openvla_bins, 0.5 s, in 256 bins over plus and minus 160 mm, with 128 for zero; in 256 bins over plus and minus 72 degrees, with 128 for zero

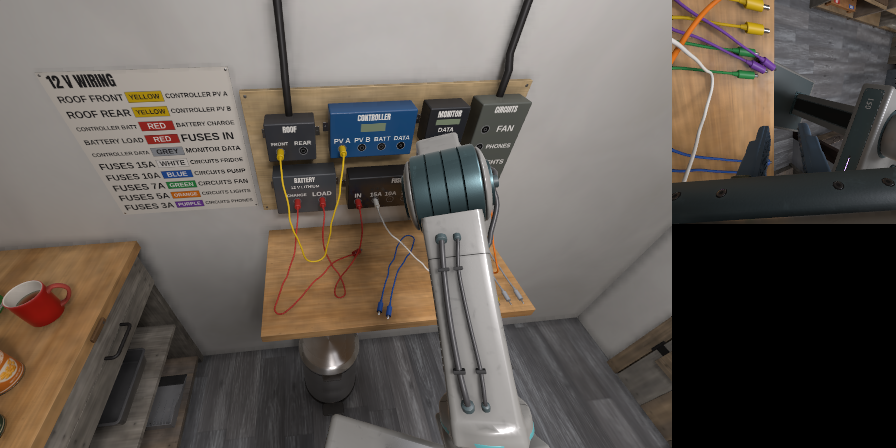R 264 77 740, 13 98 16, 19 14 -97, 29. Base. Head 15 43. Camera 1576, 0 -73 -68

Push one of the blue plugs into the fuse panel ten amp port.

99 159 129 147 173 179 66 128 128 128 128 128
